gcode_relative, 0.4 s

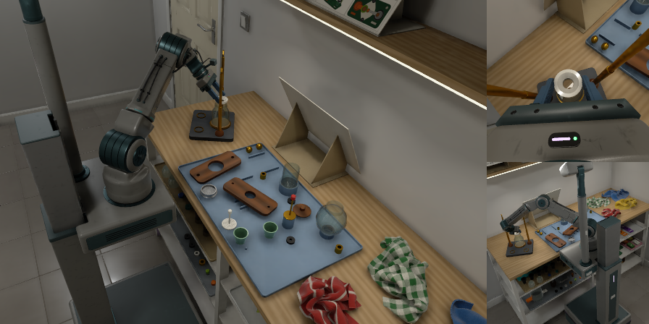R 591 369 163, 49 -46 -74, -68 -73 0, 55. Base. Camera -140 -964 1024, 43 65 -63, 86 -51 7

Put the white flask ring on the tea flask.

G91 G1 X-0.2 Y0.6 Z-15.4 A0.0 B0.0 C0.0 S49.5
